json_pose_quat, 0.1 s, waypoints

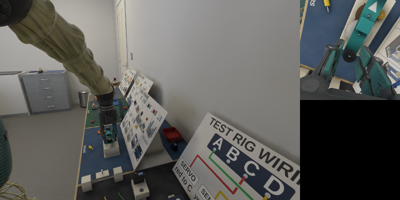R 586 -229 98, -1 -1 -100, 98 -17 -1, 34. Camera 357 -850 520, 58 74 -34, 79 -61 1
{"arm": {"position": [0.586, -0.229, 0.098], "rotation": [0.000, 0.766, 0.642, -0.006], "gripper": 0.034}}

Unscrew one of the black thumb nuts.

{"arm": {"position": [0.585, -0.229, 0.099], "rotation": [0.002, 0.895, 0.446, -0.004]}}
